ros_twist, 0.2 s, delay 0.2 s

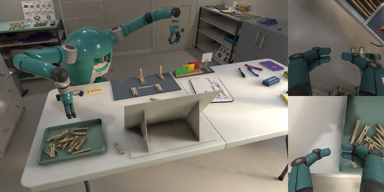R 454 -503 813, 0 0 -100, 83 -56 0, 24, tips 0 -21 130, 12 20 131, -12 20 131. L 510 461 916, 1 0 -100, -12 -99 0, 24, tips 0 21 129, 12 -20 130, -12 -20 131. Base. Camera 1235 -885 1451, -51 65 -57, 80 60 -3

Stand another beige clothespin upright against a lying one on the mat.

right_twist: {linear: {x: 0.088, y: -0.090, z: 0.000}, angular: {x: 0.00, y: 0.00, z: 0.00}}
right_gripper: {position: 0.024}
right_thumb: {thumb_x: 0.000, thumb_y: 0.000, thumb_z: 0.000}
right_index: {index_x: 0.000, index_y: 0.000, index_z: 0.000}
right_middle: {middle_x: 0.000, middle_y: 0.000, middle_z: 0.000}
left_twist: {linear: {x: 0.000, y: 0.000, z: 0.000}, angular: {x: 0.00, y: 0.00, z: 0.00}}
left_gripper: {position: 0.023}
left_thumb: {thumb_x: 0.000, thumb_y: 0.000, thumb_z: 0.000}
left_index: {index_x: 0.000, index_y: 0.000, index_z: 0.000}
left_middle: {middle_x: 0.000, middle_y: 0.000, middle_z: 0.000}
cmd_vel: {linear: {x: 0.000, y: 0.000}, angular: {z: 0.00}}
